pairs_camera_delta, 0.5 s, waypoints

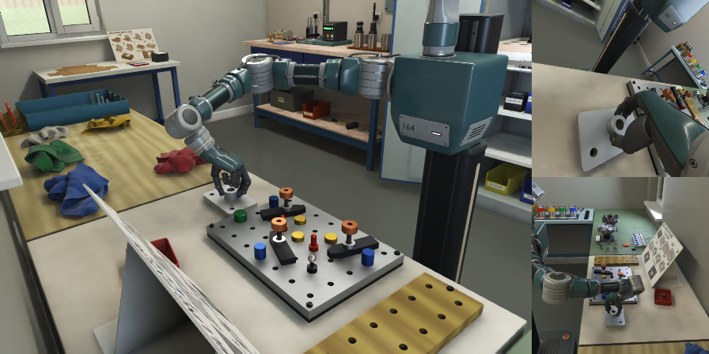R -93 37 1072, 3 91 41, 100 0 -6, 31, tips 15 23 124, 24 69 125, 6 69 125, -10 40 62, -21 40 56. Base. Camera 484, -4 -91 -41

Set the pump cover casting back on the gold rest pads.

position x=-3 y=-80 z=-37 rotation rx=-0.1 ry=-0.1 rz=+0.0 grip=-16 thumb thumb_x=+4 thumb_y=+31 thumb_z=-11 index index_x=-2 index_y=-17 index_z=-5 middle middle_x=+0 middle_y=-13 middle_z=-5 ring ring_x=+0 ring_y=+1 ring_z=-4 little little_x=+0 little_y=+1 little_z=-4 | base forward=+0 left=+0 turn_left=+0.0
